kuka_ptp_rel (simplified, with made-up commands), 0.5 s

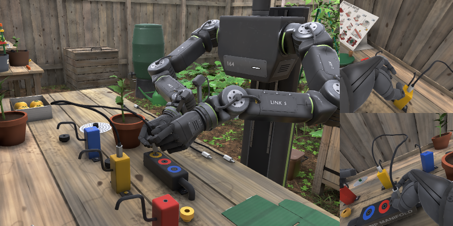R joints 62 7 -84 77 -4 -57 154, 646 111 65, 53 71 -47, 80 -60 -2, 3, tips 15 28 90, 15 49 91, 5 38 52, -9 37 47, -18 35 43. L joints 53 40 -53 82 26 -31 111, 722 191 142, 55 -72 -41, -80 -60 0, 14, tips 14 -21 91, 14 -58 92, 5 -36 63, -8 -34 55, -18 -33 50. Torso joints 683. Base. Camera 1083 667 391, -63 -71 -31, -75 66 2

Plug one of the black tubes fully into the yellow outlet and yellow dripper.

R: PTP_REL {A1 -2.49, A2 -1.48, A3 1.45, A4 -1.52, A5 -5.53, A6 -0.60, A7 -0.98}
R: GRIP(0.0)
R: SET_thumb({thumb_x 0.0, thumb_y 4.2, thumb_z -2.9})
R: SET_index({index_x 1.1, index_y -3.3, index_z -2.3})
L: PTP_REL {A1 0.25, A2 -0.03, A3 -0.11, A4 -0.15, A5 0.31, A6 -0.05, A7 -0.17}
L: GRIP(14.0)
SET_torso({t1 -1.7})
